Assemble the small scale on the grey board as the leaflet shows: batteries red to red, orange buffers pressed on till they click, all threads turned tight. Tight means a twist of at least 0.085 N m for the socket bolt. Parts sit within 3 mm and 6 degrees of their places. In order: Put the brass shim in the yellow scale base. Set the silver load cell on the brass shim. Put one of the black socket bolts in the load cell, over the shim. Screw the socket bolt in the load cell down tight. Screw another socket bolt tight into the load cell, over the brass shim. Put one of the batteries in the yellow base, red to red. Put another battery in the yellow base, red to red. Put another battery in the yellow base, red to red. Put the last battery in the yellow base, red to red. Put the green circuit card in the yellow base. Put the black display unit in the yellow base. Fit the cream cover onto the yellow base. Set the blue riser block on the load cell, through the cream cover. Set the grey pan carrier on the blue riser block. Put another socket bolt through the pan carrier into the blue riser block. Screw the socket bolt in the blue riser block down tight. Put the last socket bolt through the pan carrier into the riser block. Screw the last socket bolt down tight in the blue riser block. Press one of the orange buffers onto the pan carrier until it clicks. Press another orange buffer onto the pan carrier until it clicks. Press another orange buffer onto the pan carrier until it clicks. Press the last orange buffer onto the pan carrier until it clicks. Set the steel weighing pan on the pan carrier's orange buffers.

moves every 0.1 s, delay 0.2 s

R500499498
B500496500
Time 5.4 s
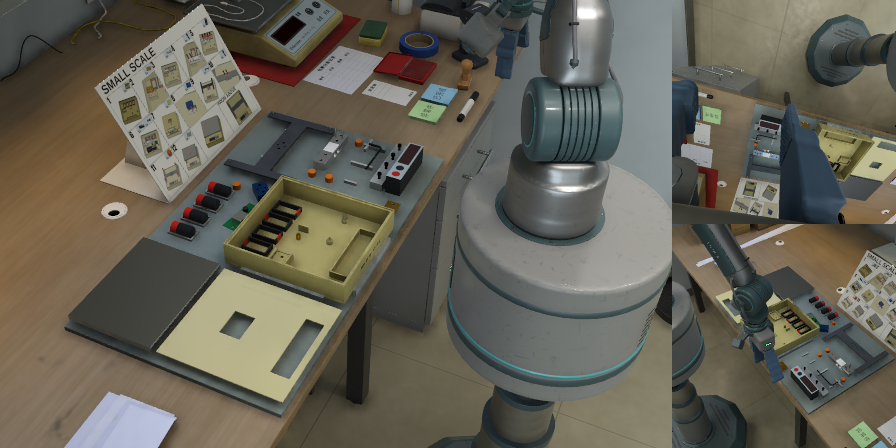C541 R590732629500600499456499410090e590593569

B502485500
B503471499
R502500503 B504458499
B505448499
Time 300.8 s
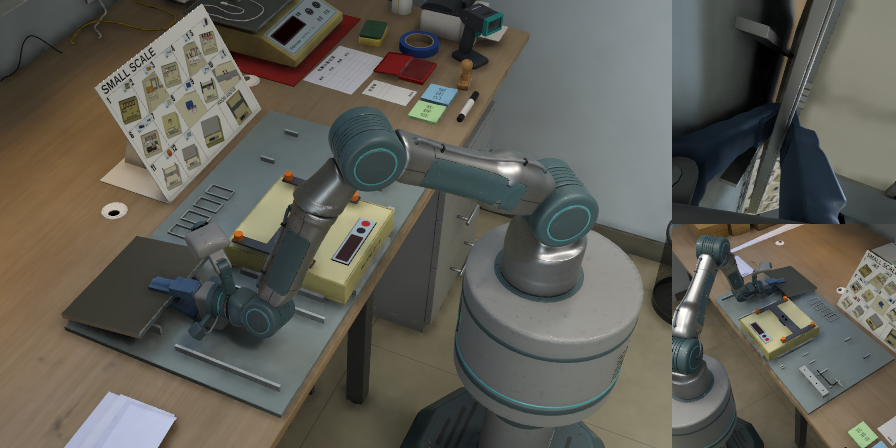C541 R417800548411518542484402507002e518704531

hold
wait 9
R501489500
R501479501
R501470501
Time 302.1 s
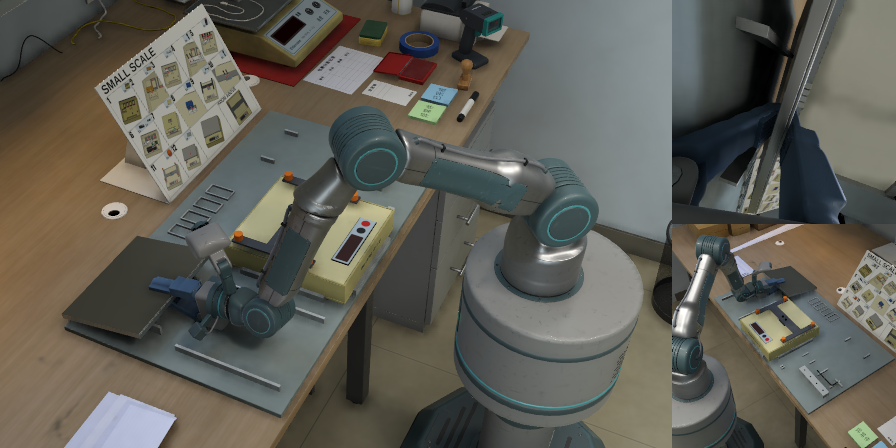C541 R418800548411518542483402507002e518704531

R501466500
R501461500
R501459500
R501463501
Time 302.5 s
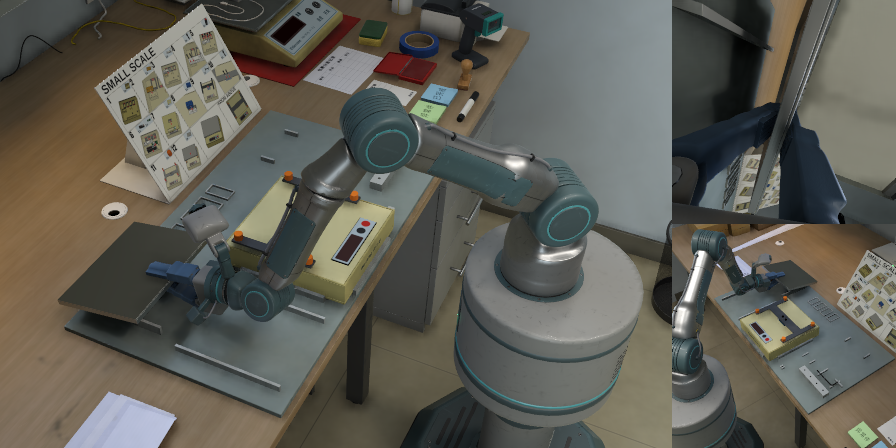C541 R417786548411518542483402506002e524693533

R501472500
R501484500
R501493500
hold
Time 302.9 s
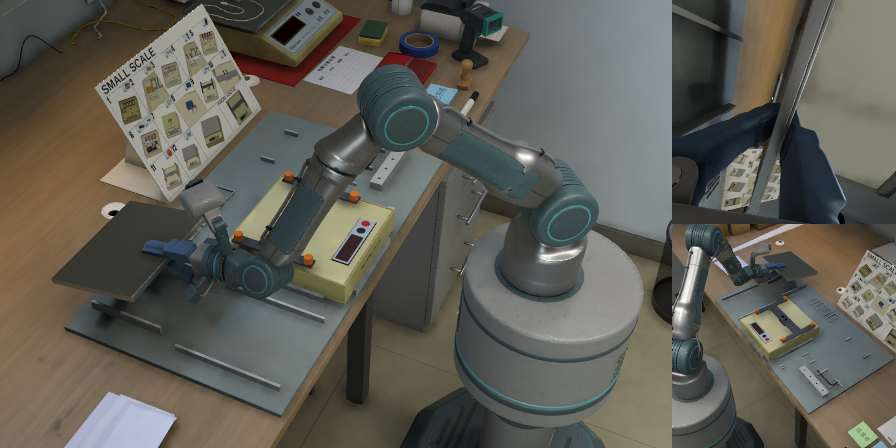C541 R417775548411518542483402507002e529686535

hold
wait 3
B496500500
B486500500
B472499500
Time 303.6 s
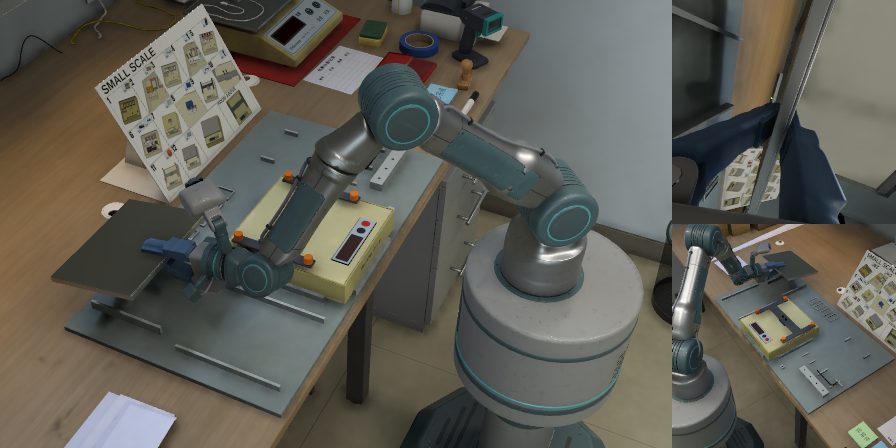C541 R417775547411518542483402507002e530686534

B459499500
B448499501
B441499501
B439499500
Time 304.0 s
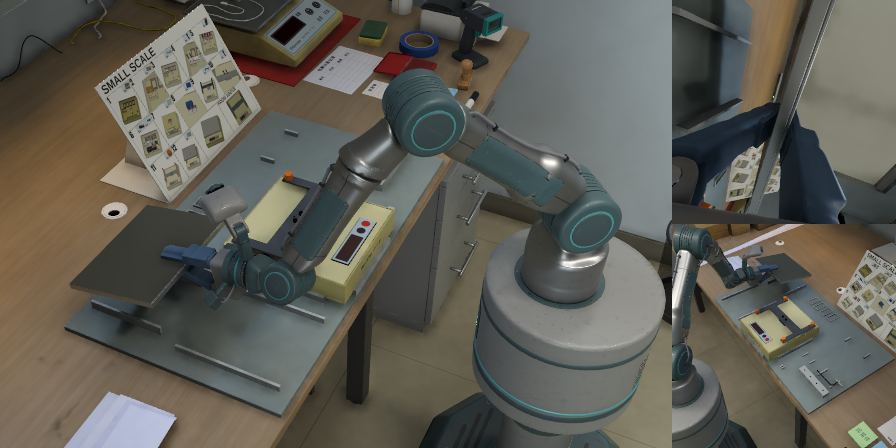C541 R432775540411518542483402507002e545685527

B442499500
B448499501
B458499501
B471499500
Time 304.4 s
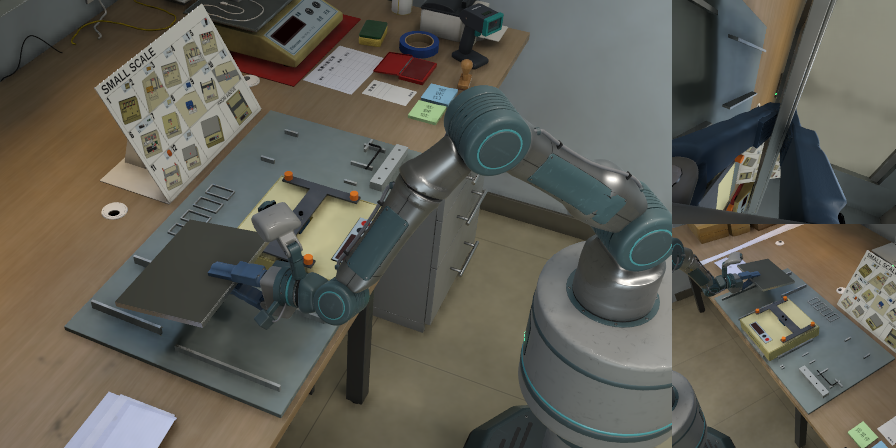C541 R454775529411518542483402506002e566686517

B486499500
hold
hold
hold
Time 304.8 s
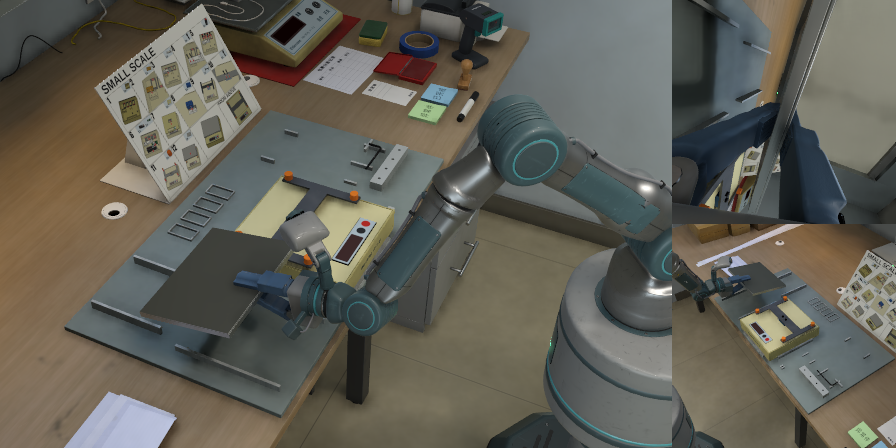C541 R461775526411518542483402506002e573686513

hold
R503484503
R505474508
R513475522
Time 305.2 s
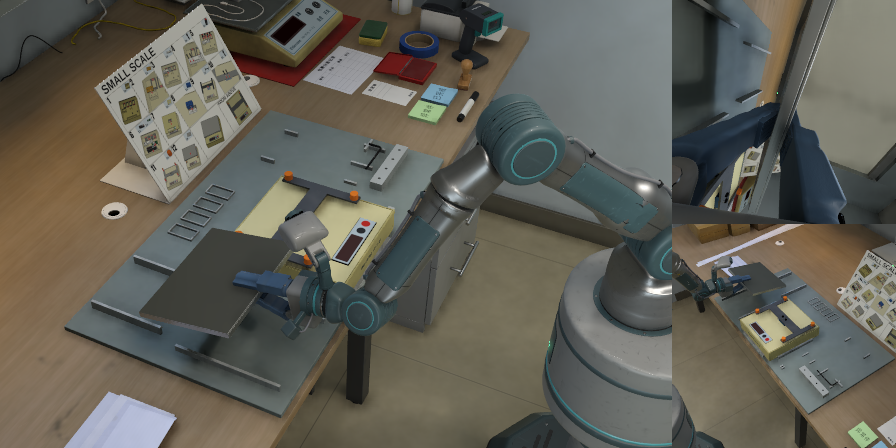C541 R461774526411518542483402506002e574685514

R521485535
R525495545
R526499546
R526502546
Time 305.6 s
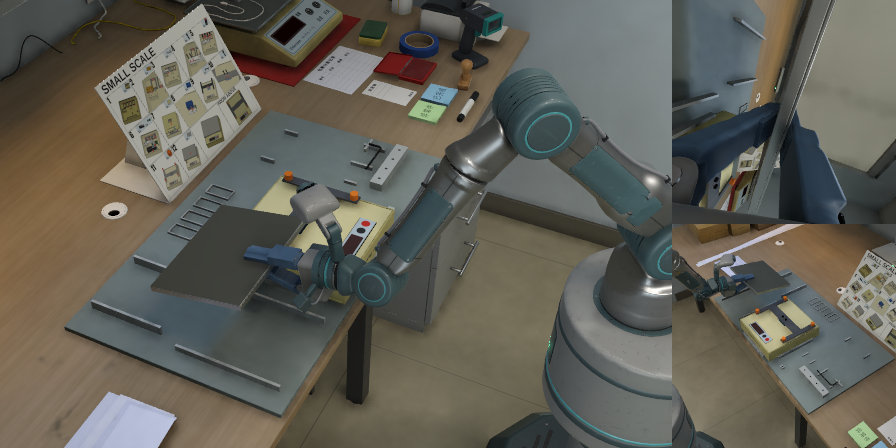C541 R468767539411518541483402507002e580677522

R526502546
R526502546
R527501546
R527502546500501501500
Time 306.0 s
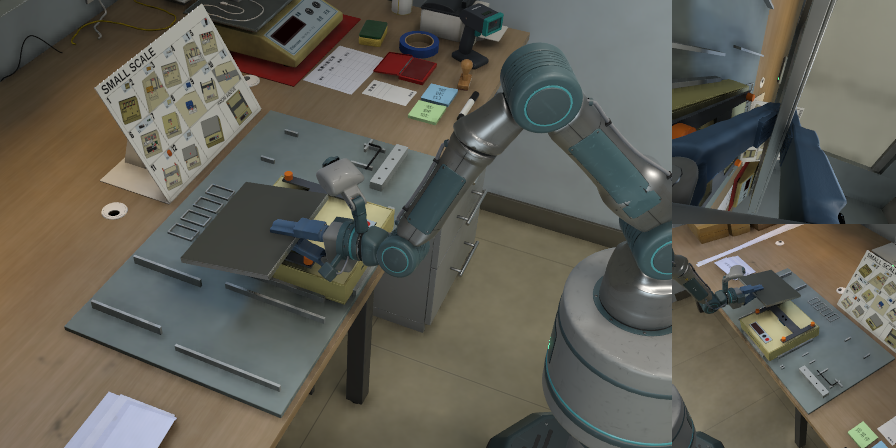C541 R479769559411518541483402507002e583673533

R526502546
R525504544
R523507540
R516514526
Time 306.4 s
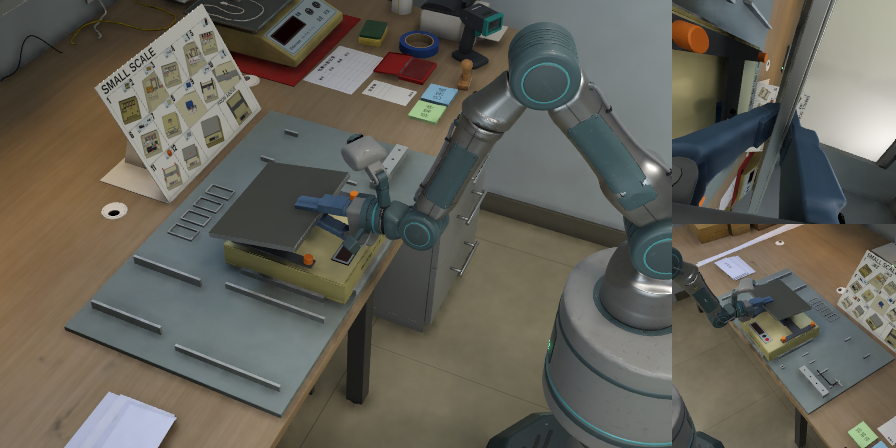C541 R490771578411518541484402507002e586672545

R507517512
R502512502
hold
hold
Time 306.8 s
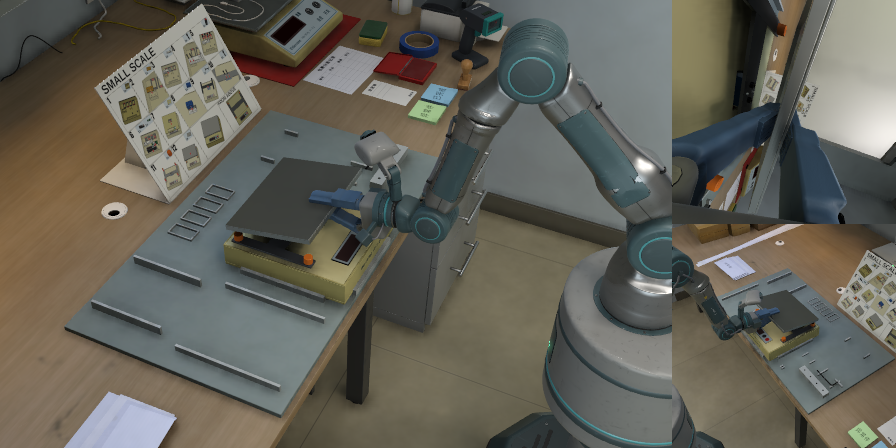C541 R493778585411518542484402507002e582676550

hold
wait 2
R501498500
R501499500
hold
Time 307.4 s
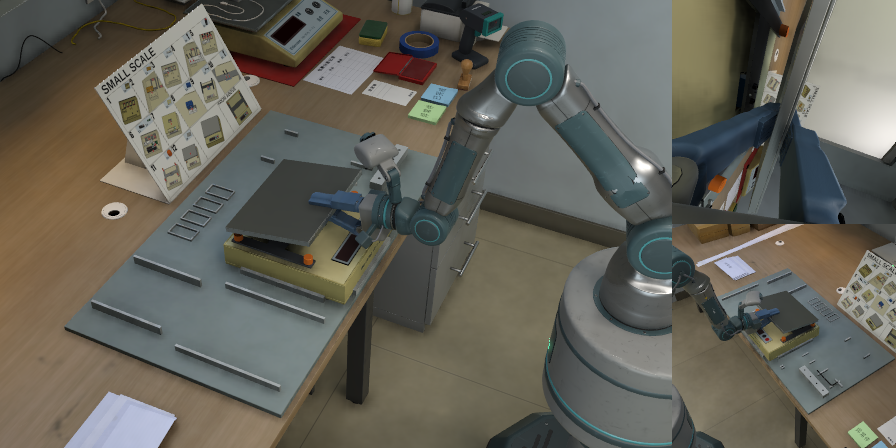C541 R494778585411518542483402507002e582676550

hold
R501497500
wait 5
R503503500
R504507499
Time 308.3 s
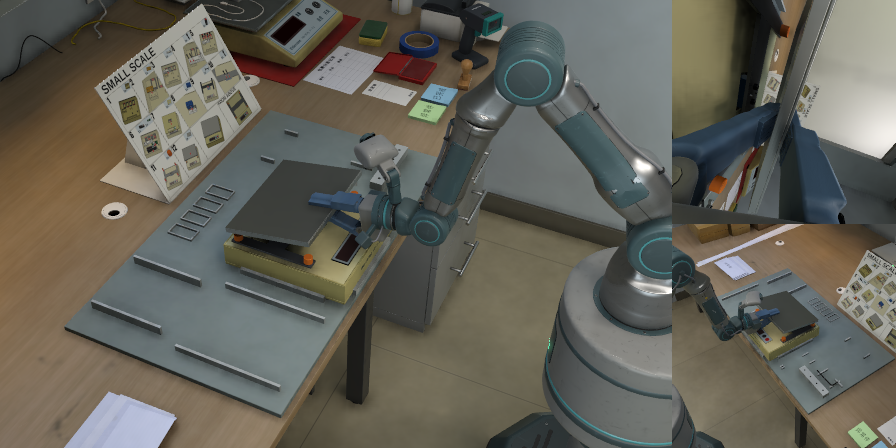C541 R493778585411518542483402507002e582676550

R503508499
R502505499
R502503500
R502501500
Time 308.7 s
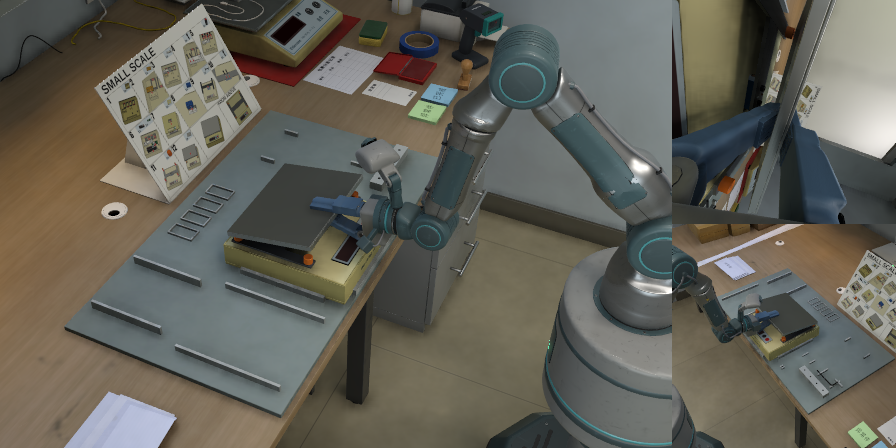C541 R494781585411518542484402507002e579679551

R502500500
hold
hold
hold
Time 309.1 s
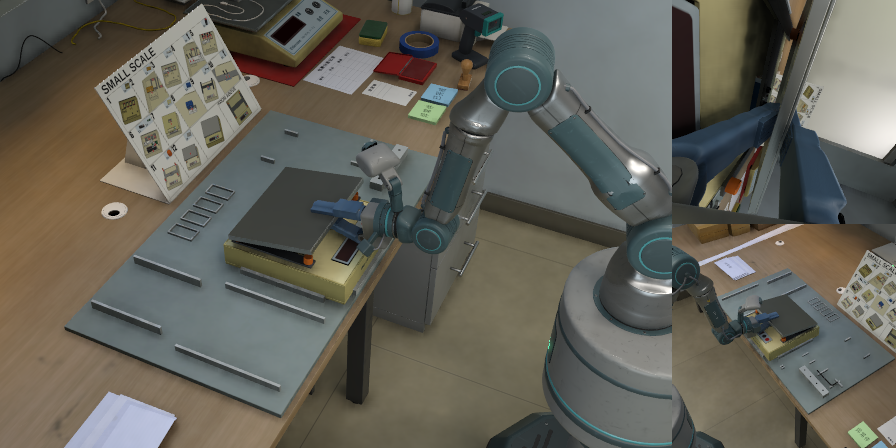C541 R495783585411518542484402507002e579679551

R502497500499500498510
R502497499498500495500
R503497499497500494500
R503498499497500494507
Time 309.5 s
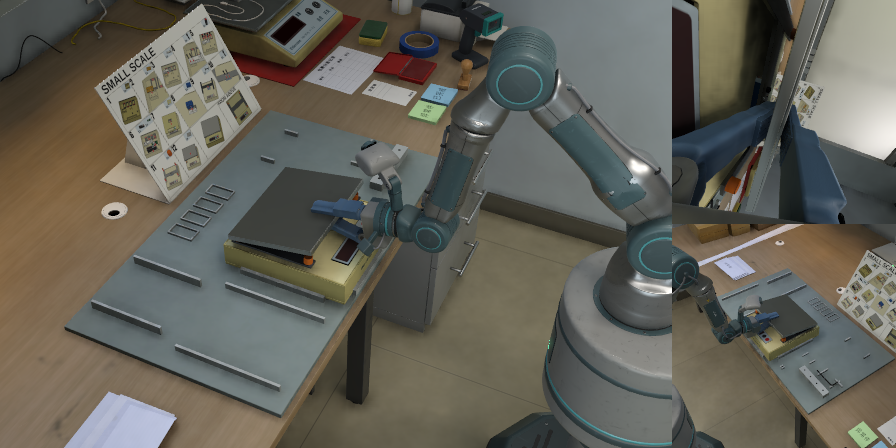C541 R495782585412522542480402509016e581677551

R503498500497500494500
R502499500497500494506
R501499500497500494500
R501499500497500494506
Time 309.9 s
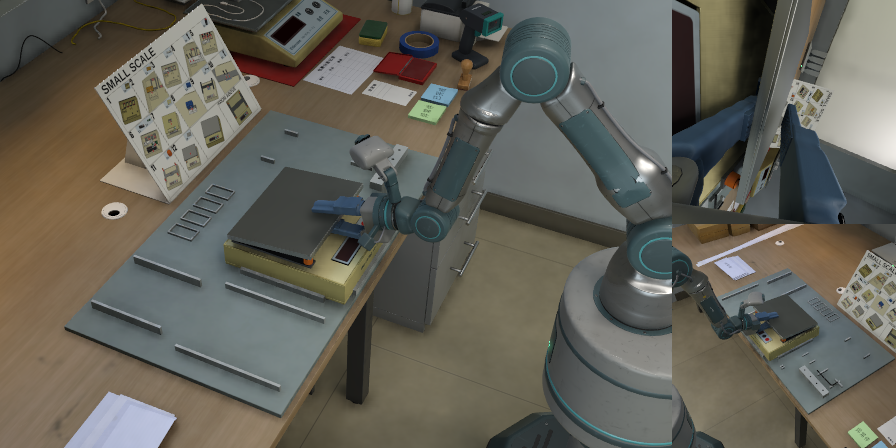C541 R495782584414531541472405513030e585673550

R500499500498499495500
R500499500498499495505
R500500500497500495500
R502499499497500495500
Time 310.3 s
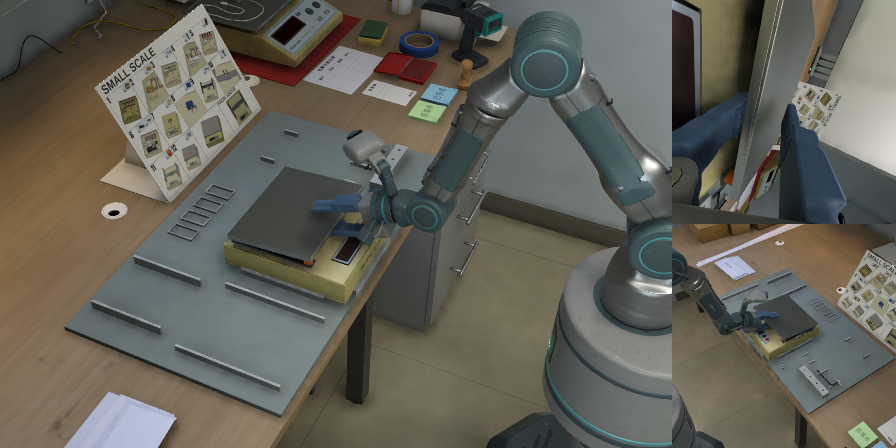C541 R495783584416539539464408516042e588671549

R506499498499500497500
R509499496
R511499495
R511499495
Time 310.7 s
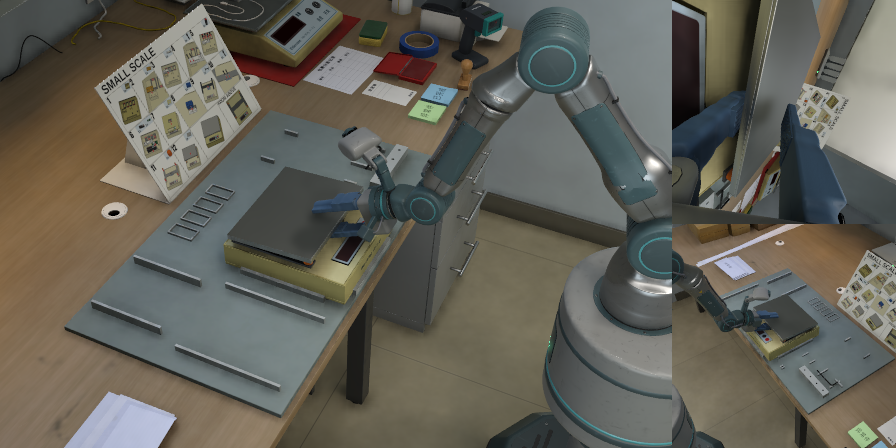C541 R497783584418543538461410518042e590669549

R510499496
R509499496
hold
hold
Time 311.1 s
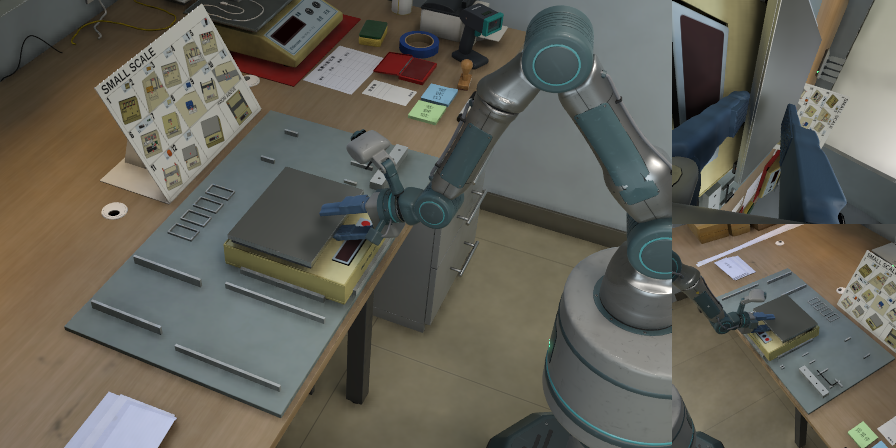C541 R500783582418543538461410518042e592668548

hold
R507491498
R512484495
R514479494
